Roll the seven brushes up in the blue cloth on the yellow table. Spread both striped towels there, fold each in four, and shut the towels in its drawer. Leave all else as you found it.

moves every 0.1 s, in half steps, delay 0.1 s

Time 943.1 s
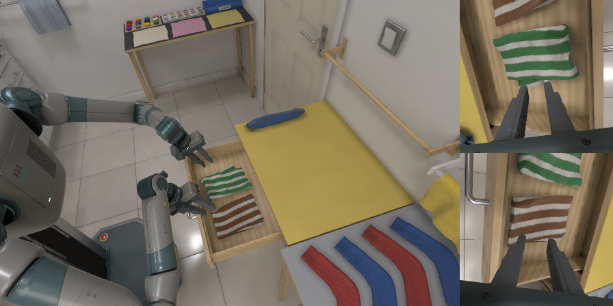C550 R462712358550586515582448525035e437682268 L459714414536593511411537473026e384682467

R421508520511500464500 L532518532498500499497
R418510522511500462505 L532522532498500499494
R416516523512500460500 L532526532
R415520525512500460500 L534528533501500498497
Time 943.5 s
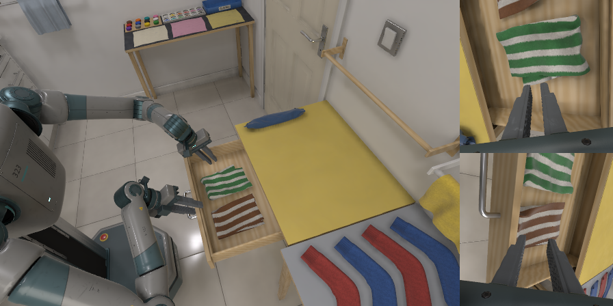C550 R450714361565574519571432521040e432690272 L464717419535593511411537473015e384679470

R417526526512500460500e425578528 L533532531
R419530528512500458500e401590519 L533534531501500498497
R425538528512500458500e377594505 L529536527
R429542529512500458504e364590493 L529536527
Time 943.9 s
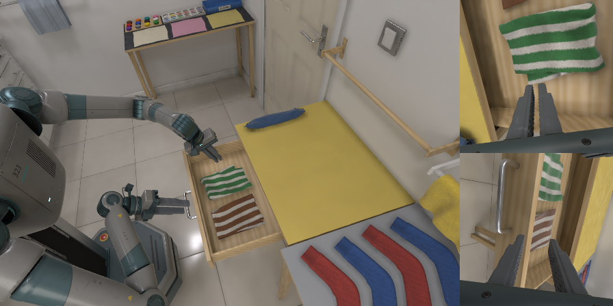C550 R438718365579557523554418516040e421701276 L469722424536593511411537473008e383679471

R437548529512500460500e363578484 L526536524
R445550530511498462500e370564482 L525538522
R460554528509498463500e399546489 L522538519
R473556527508498465500 L519536514500500500497
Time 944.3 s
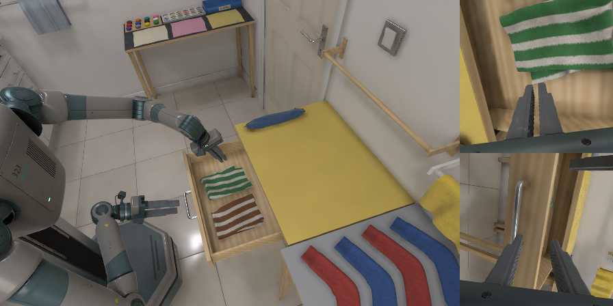C550 R428725369589537526536407510044e400714275 L473728428536593511411537473008e383680471

R488554526507498475500 L516534511
R500552523505498485500 L512532508
R509544517 L509528505
R512536514 L507524504
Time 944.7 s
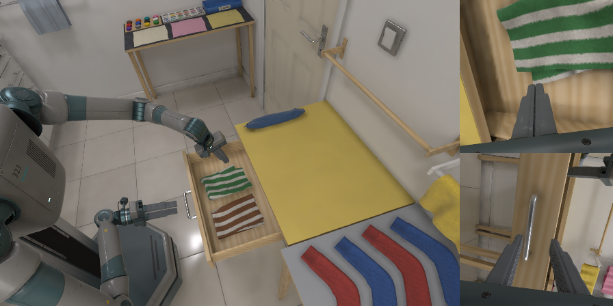C550 R425734374594522528521402507044e391719275 L476734430535593511411537473000e382681470

R510524509
hold
hold
hold
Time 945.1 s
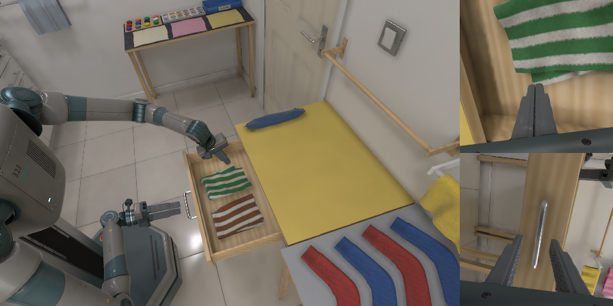C550 R427739375594521528520402506044e390719277 L477737431535593511411537473000e382682469

hold
L509500497
L519500493
L533502489
L541506487
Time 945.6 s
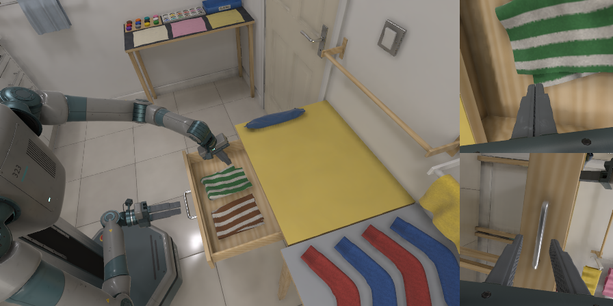C550 R427739375594521528520402506044e391719277 L479738430536593511411537473000e383682469

L549512483
L553518482
L549524483
L544528484
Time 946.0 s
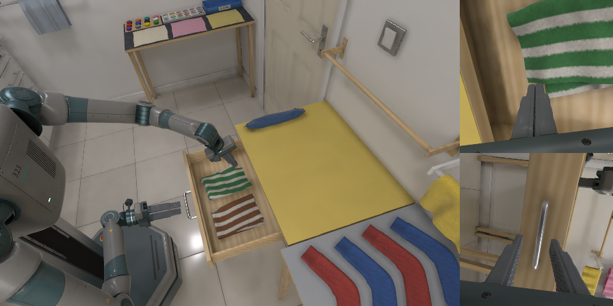C550 R427739375594521528520402506044e391719277 L487740428535593511411537473000e388681463

L533528487
L525526493
L514518496
hold
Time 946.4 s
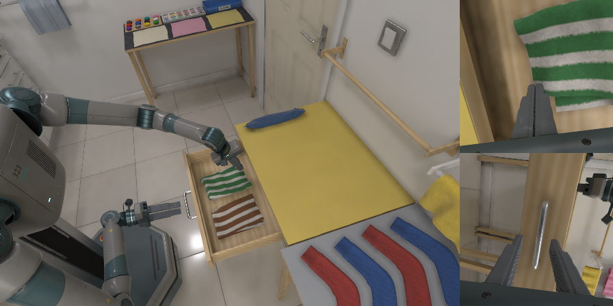C550 R427739375594521528520402506044e391719277 L492745426535593511411537473000e392681458

hold
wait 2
L499500498
L498502499
L498504499
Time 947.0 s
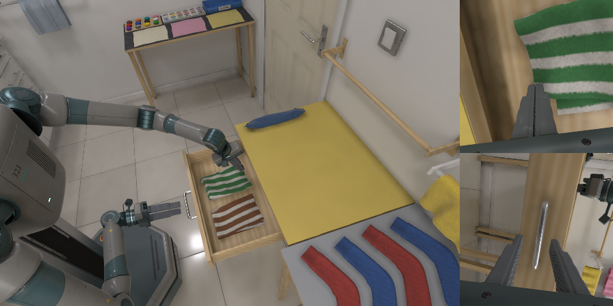C550 R427739375594521528520402506044e391719277 L493746426536593511411537473000e393682457

L498504499
L498504499
L498506499
L498508499
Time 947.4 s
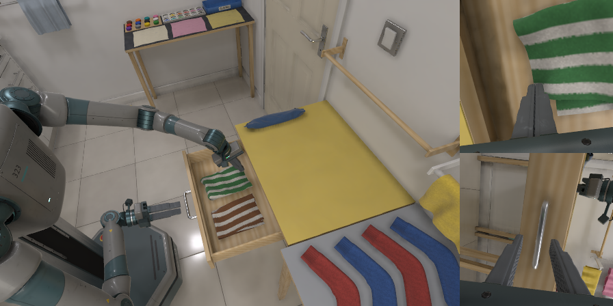C550 R427739375594521528520402506044e391719276 L493747426536593511411537473000e392682456

hold
L498506499
L498504499
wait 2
L498504501
L497504503
L494504505
L493504508
L491504510
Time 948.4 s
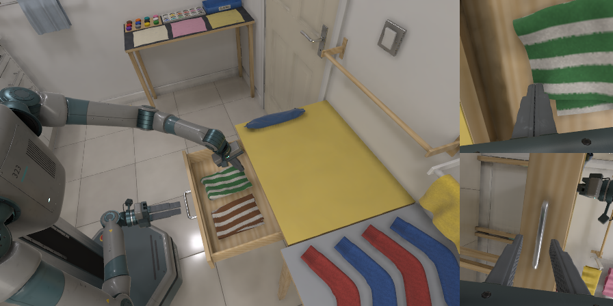C550 R427739375594521528520402506044e391719277 L493747426536593511411537473000e392682457

L490504512
L488504513
L487504515
L487504515
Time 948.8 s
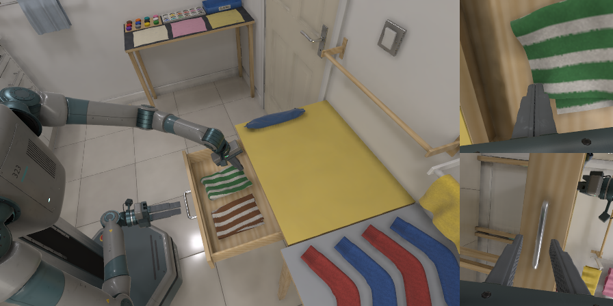C550 R427739375594521528520402506044e391719277 L492747428536593510411538473000e391682458

L487504515
L488504513
L488506513
L488506513
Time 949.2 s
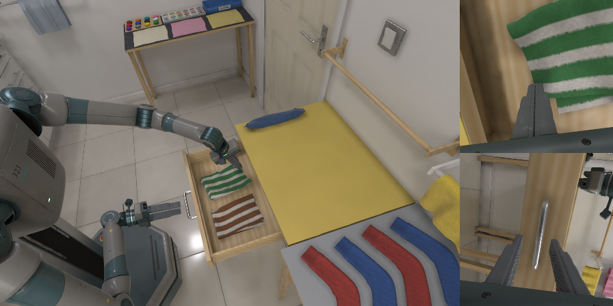C550 R427739375594521528520402506044e391719277 L490747430536593510411538473000e390682460

L488504513
L488506513
L490506512
hold
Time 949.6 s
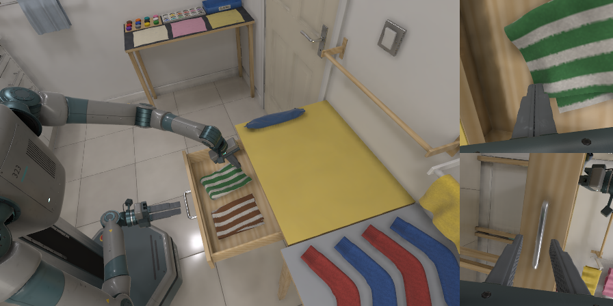C550 R427739375594521528520402506044e391719277 L489747431536593510411538473000e388683461

L494504507
hold
L495504503502500501500
hold
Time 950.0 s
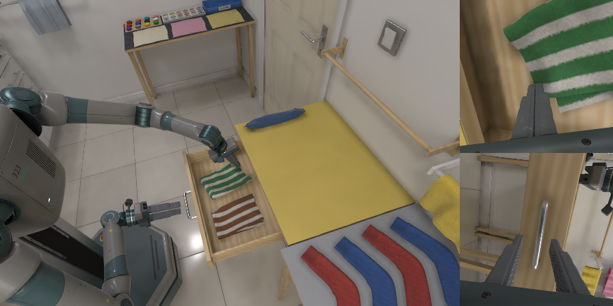C550 R427739375594521528520402506044e391719277 L489747432536593510411538473000e388683462

hold
hold
R496490499 L498498501
R495480496 L498490501
R493470496e507496498 L498484501
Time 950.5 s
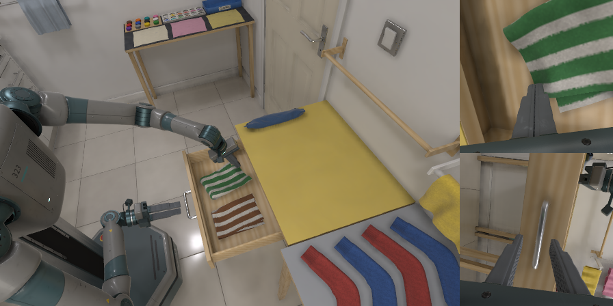C550 R427739375594521528520402506044e391719277 L488747432536593511411538473000e388683462

R492466493e509496498 L498480501500500500507
R493460494504502501500 L496480501497500503500
R496456493505506504500 L496484501493502508507
R502452494510510509500 L496486499490502514500
